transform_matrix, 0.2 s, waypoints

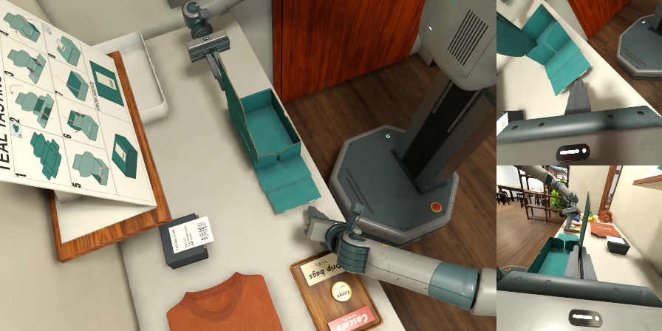R 662 -240 994, -2 97 -25, 100 2 0, 6. L 569 187 867, 0 -69 -72, -84 40 -38, 0. Base. Camera 805 489 1887, -11 -45 -89, -93 36 -7
right matrix: -0.008 1.000 -0.019 0.662 0.250 0.021 0.968 -0.240 0.968 0.003 -0.250 0.994; gripper: 0.006
left matrix: -0.548 -0.836 0.001 0.569 -0.606 0.396 -0.690 0.187 0.577 -0.379 -0.724 0.867; gripper: 0.000
base: 0.000 0.000 0.000

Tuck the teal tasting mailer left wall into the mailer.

right matrix: -0.010 1.000 -0.023 0.663 0.227 0.025 0.973 -0.245 0.974 0.004 -0.228 0.996; gripper: 0.000
left matrix: -0.623 -0.783 0.001 0.575 -0.581 0.461 -0.671 0.164 0.524 -0.418 -0.742 0.829
